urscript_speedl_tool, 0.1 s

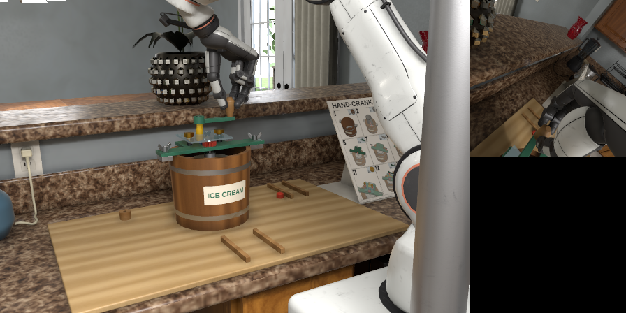R -18 141 1180, 0 100 3, 75 -2 66, 14, tips 22 49 176, 34 86 178, 9 83 178, -14 61 79, -31 60 72. Base. Camera 430, -1 24 97, 100 3 0

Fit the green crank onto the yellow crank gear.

speedl(in_tool([-0.001, 0.002, 0.019, 0.00, 0.00, 0.00]), a=5)
rq_move(255)
set_thumb([0.000, 0.000, 0.000])
set_index([0.000, 0.000, 0.000])
set_middle([0.000, 0.000, 0.000])
set_ring([0.000, 0.000, 0.000])
set_little([0.000, 0.000, 0.000])
set_base([0.000, 0.000, 0.00])
